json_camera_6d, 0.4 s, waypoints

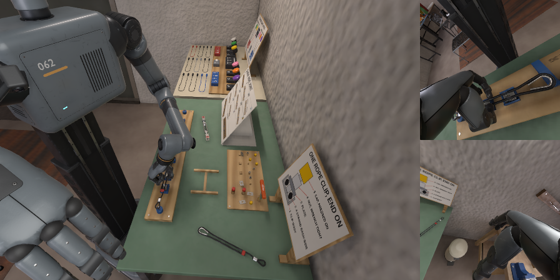R -167 118 255, -2 73 68, 88 33 -34, 96, tips 17 -13 122, 29 106 123, 6 107 125, -18 107 121. L -193 173 896, 29 71 65, 95 -31 -8, 2, tips 17 -32 108, 25 -57 109, 6 -45 64, -14 -43 56. Base. Camera 794, 2 -73 -68
{"right": {"position": [-0.167, 0.118, 0.255], "rotation": [0.472, -0.595, 0.651, 0.882, 0.331, -0.336], "gripper": 0.096, "thumb": [0.017, -0.013, 0.122], "index": [0.029, 0.106, 0.123], "middle": [0.006, 0.107, 0.125], "ring": [-0.018, 0.107, 0.121]}, "left": {"position": [-0.193, 0.173, 0.896], "rotation": [-0.148, -0.636, 0.758, 0.947, -0.312, -0.077], "gripper": 0.002, "thumb": [0.017, -0.032, 0.108], "index": [0.025, -0.057, 0.109], "middle": [0.006, -0.045, 0.064], "ring": [-0.014, -0.043, 0.056]}, "base": [0.000, 0.000, 0.000]}

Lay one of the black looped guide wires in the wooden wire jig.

{"right": {"position": [-0.168, 0.119, 0.255], "rotation": [0.472, -0.595, 0.650, 0.882, 0.332, -0.336], "gripper": 0.096, "thumb": [0.017, -0.013, 0.122], "index": [0.029, 0.106, 0.124], "middle": [0.006, 0.107, 0.125], "ring": [-0.018, 0.107, 0.121]}, "left": {"position": [-0.193, 0.181, 0.903], "rotation": [-0.148, -0.637, 0.757, 0.948, -0.310, -0.075], "gripper": 0.000, "thumb": [0.018, -0.036, 0.106], "index": [0.025, -0.054, 0.107], "middle": [0.006, -0.045, 0.064], "ring": [-0.014, -0.043, 0.056]}, "base": [0.000, 0.000, -0.001]}
